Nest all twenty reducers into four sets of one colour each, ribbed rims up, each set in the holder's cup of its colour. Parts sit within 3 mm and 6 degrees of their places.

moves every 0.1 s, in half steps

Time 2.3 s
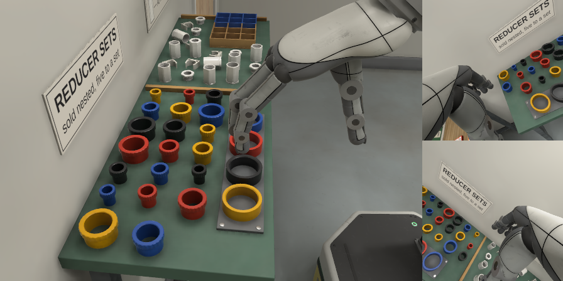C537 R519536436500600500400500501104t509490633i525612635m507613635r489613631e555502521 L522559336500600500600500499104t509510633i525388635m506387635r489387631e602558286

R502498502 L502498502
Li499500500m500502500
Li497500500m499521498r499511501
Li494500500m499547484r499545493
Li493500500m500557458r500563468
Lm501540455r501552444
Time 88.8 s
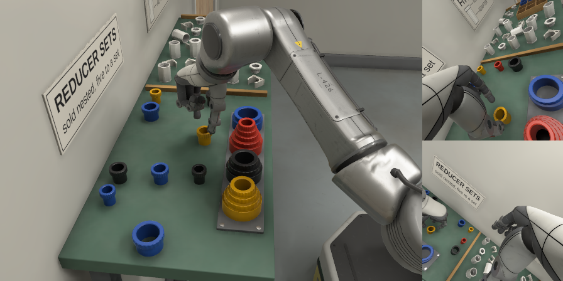C537 R520536447500600500400500501104t509490633i525612635m507613635r489613631e559504531 L495601403500600500555500417023t514476634i517422635m507453580r489457571e564584323

L502510500
L502522500498498500500t500499500i499501500
L502524500t500497500i500503500
L504518502t501491499i501508499m500500498r500499498
L502508502t500498500i500502500m499500500r500500501
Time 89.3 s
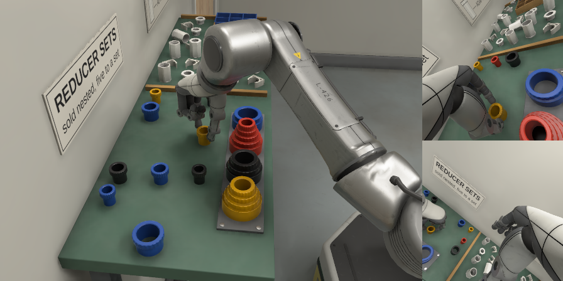C537 R520536447500600500400500501104t509490633i525612635m507613635r489613631e559504531 L495606403500600499556499417015t515471634i517426635m507453579r489456570e565586323

L502502502t500497500i499503500r500500501
L502500500t500495499i500505499
Lt501485496i502516496m500500497r500500497
Lt502476492i504524492
Lt502477492m501500496r500500497
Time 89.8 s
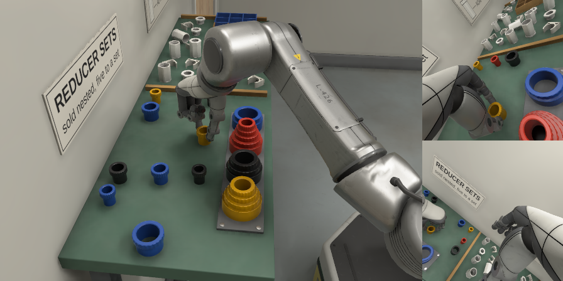C537 R520536447500600500400500501104t509490633i525612635m507613635r489613631e559504531 L495607403500600500556500417012t515469633i518428635m506453577r489457569e566587323

L502498502t502477493i503524492m500500497r500500497
Lt502478493m500500497r500500497
L502494502t502477493m500500497r500500497
L502476500t502477492i503523492m500500497r500499497
L503456496t502477492m500500497r500499497
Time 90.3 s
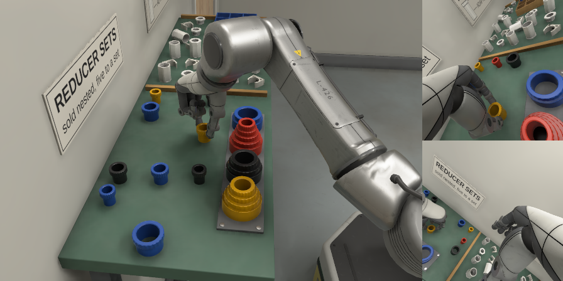C537 R520536447500600500400500501104t509490633i525612635m507613635r489613631e559504531 L495604402500600500556500417012t515469634i517428635m507453572r489456564e565586323

L511444474t502477492m500500497r500499497
L522442451t502477492m500499497
L531452424t502477493r500499498e532480450
L537468403t502477493m500498499
L540476394t502477493m500499499r500498499
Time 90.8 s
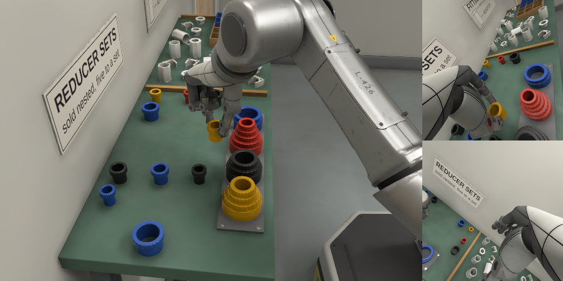C537 R520536447500600500400500501104t509490633i525612635m507613635r489613631e559504531 L501592384499600500556500417013t515469634i517428635m507452568r489454561e571579312

L542476394t502477492
L540482396t502477492
L537490403t502477492
L529500426t502477492
L520506451t502477492
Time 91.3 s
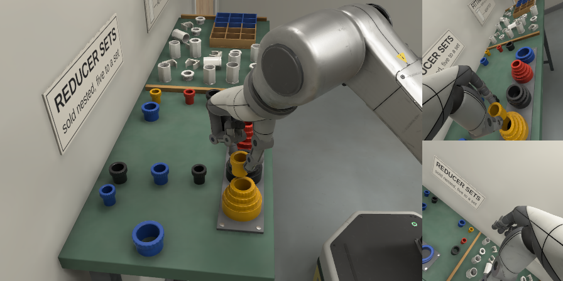C537 R520536447500600500400500501104t509490633i525612635m507613635r489613631e559504531 L509589361499600500556500417013t515469633i517428635m507452568r489453560e589574296

L509506477t503477493
Lt503477493
Lt503477492
Lt503477492
Lt503477492
Lt503477492
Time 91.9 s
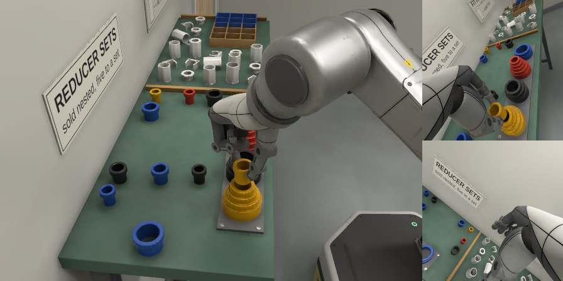C537 R520536447500600500400500501104t509490633i525612635m507613635r489613631e559504531 L510590358500600500556500417013t515469633i517428635m507452568r489453560e591574295

L502502502500504500500t503477492
L504508502500512500500t503477493
L504512502500522500500t503477493
L502514502500530500500t503477492
L502516502500530500500t503477492
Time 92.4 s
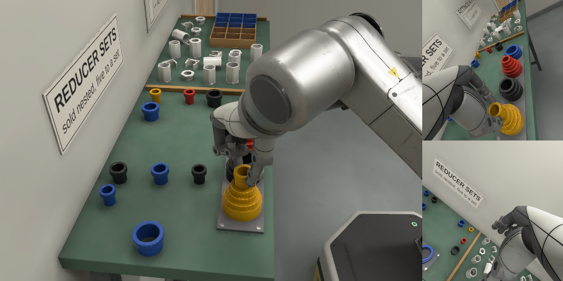C537 R520536447500600500400500501104t509490633i525612635m507613635r489613631e559504531 L510594358500600500540500408013t515469634i517428635m507452568r489453560e590575296

L502520502498526500500t503477492
L502518502500516500500t501488497i501512497
L502510502500506500500t500501500i500501500
L502504500i500499500
hold
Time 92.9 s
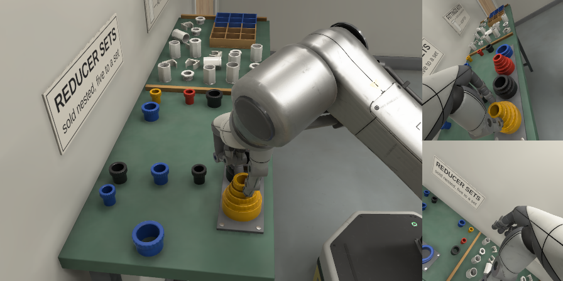C537 R520536447500600500400500501104t509490633i525612635m507613635r489613631e559504531 L510597358500600500531500405016t515471634i517426635m507452568r489453560e589577297

L502498502t500501500
Li500499500
Lt499503500i500497500
hold
Lt499504500m500501503r500501503
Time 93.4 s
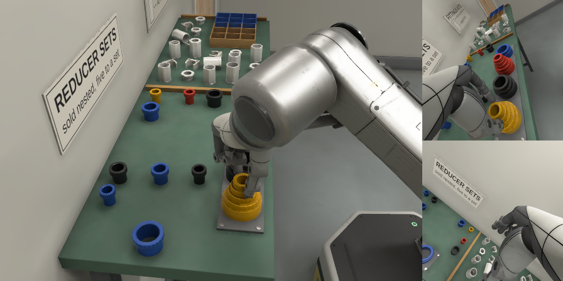C537 R520536447500600500400500501104t509490633i525612635m507613635r489613631e559504531 L510597358500600500531500405020t515474634i517423635m507452568r489453560e589577297

L500496500i500499500m500502507r500501505
L487496494500498500500t499506500i499495500m500502508r500501506
L472498485500494500500t499508500i500492500m500500507r500501506
L448500474500488500500t499507500i500493500m500499505r500502505
L427502465500482500500i500496500m500499504r500502504
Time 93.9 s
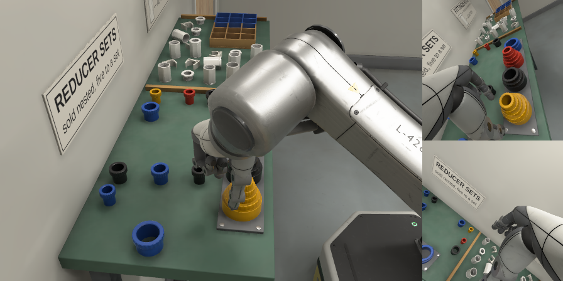C537 R520536447500600500400500501104t509490633i525612635m507613635r489613631e559504531 L504597354500600500535500407032t513482634i517416635m507453578r489455569e585576299

L417506460500480502500
L416508458498480502500
L418508458498480502500
L423508461498480502500
L440508471498484502500
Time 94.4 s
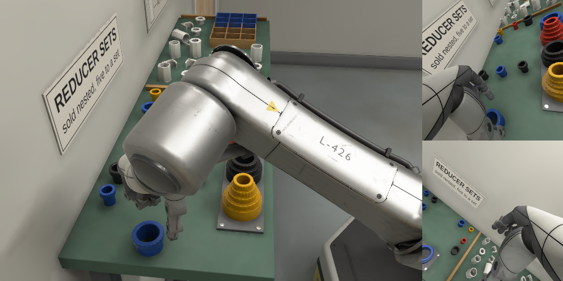C537 R520536447500600500400500501104t509490633i525612635m507613635r489613631e559504531 L480600342501600500553500415034t513484634i517414635m507453580r489457571e574574307

L461504481498490502500
L483500492
L496498498
hold
hold
hold
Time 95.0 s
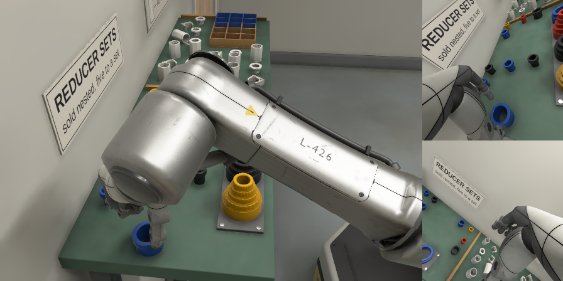C537 R520536447500600500400500501104t509490633i525612635m507613635r489613631e559503531 L476601340500600500555500417034t513484634i517414635m507453580r489457571e571573310

hold
hold
L502496504
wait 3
L502510502
L502522502t500499500i500502500
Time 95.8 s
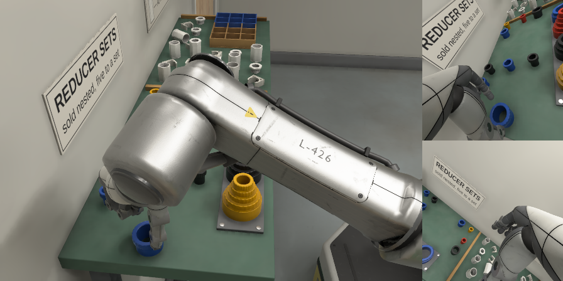C537 R520536447500600500400500501104t509490633i525612635m507613635r489613631e559504531 L476603340500600500555500417034t513484634i517414635m507453580r489457571e571573310

L504524502t500495500i500504500
L502518502t500498500i499501500
L502508504t501496500i500503500
L502502504i500505500
hold
Lt500501500i500501500
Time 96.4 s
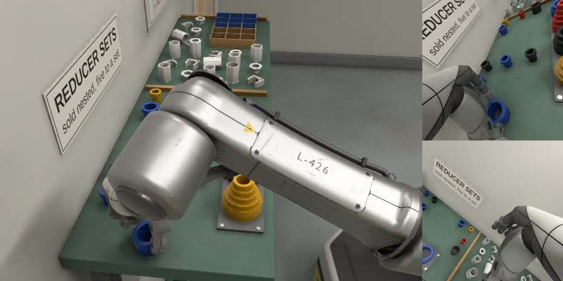C537 R520536447500600500400500501104t509490633i525612635m507613635r489613631e559504531 L476607340500600500555500417027t514480634i516419635m507453580r489457571e572576310

Lt501491499i501509499m500500499r500500499
Lt501481496i502518496m500500496r500500497
Lt502474494i503524494
Lt502475494m500500497r500500497
L502496502t502474494i503525493m500500497r500500497
L502488502t502474494m500500497r500500497
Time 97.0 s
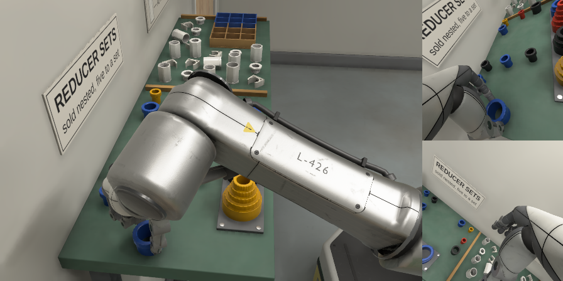C537 R520536447500600500400500501104t509490633i525612635m507613635r489613631e559504531 L476607340500600500555500417024t514477634i517421635m507453576r489457567e572576310

L504476503t502474494m500500497r500500497
L510466513t502475493m500500497r500499497
L516462528t502478494i502522494m500500497r500499497
L529460555t501486497i501515497m500500497r500499497
L544460579t501484497i501517497m500500497r500499498
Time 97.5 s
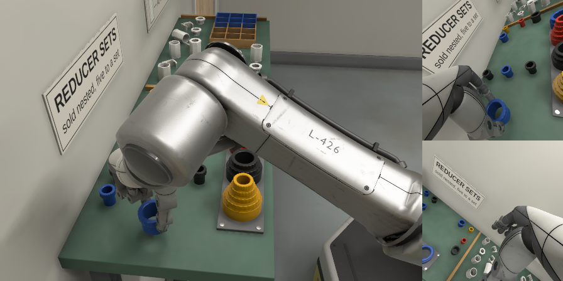C537 R520536447500600500400500501104t509490633i525612635m507613635r489613631e559504531 L478600344500600500556500417024t514477634i516421635m507453571r489456562e572574309

L552464592t501481496i502519496m500499498r500499499
L554468598t502478495i503522494r500498499
L555470602t502475494i504524493m500499499
L555470602502500500500t502474493i503525493
L555470600t502474493i503525493
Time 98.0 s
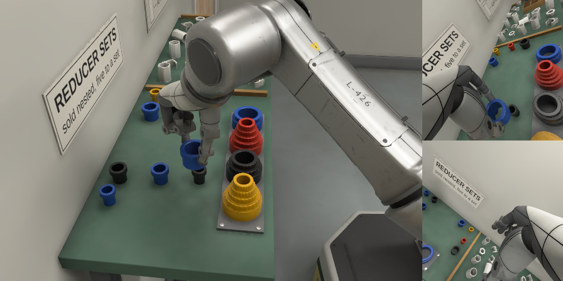C537 R520536447500600500400500501104t509490633i525612635m507613635r489613631e559504531 L493590372499600499556500417025t514478634i517422635m507451568r489453560e573576309

L556470600t502474493
L557474602t502474493
L555478600t502474493
L552490598t502474493
L552502596t502474493
